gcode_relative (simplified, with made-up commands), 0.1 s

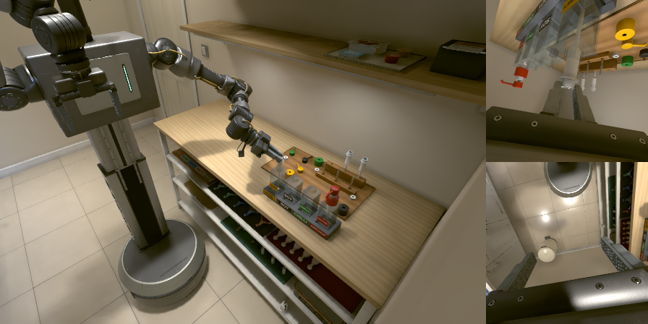R 373 -103 510, 0 0 -100, 0 100 0, 110. L 566 442 211, 66 48 -57, -59 81 -1, 20. Base. Camera 1085 -205 819, -60 52 -61, 67 74 -2

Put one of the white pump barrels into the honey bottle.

T2 G91 G1 X0.0 Y-0.1 Z-7.6 A0.0 B0.0 C0.0 S13.8
